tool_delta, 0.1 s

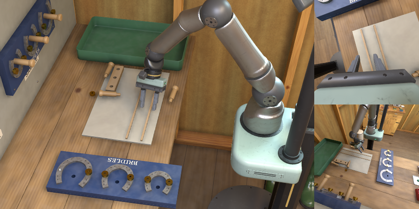R -39 1291 1350, -13 90 -41, -93 4 37, 41. Base. Camera 1373, 0 69 72, 100 0 0

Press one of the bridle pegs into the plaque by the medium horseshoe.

R456488479501507497500
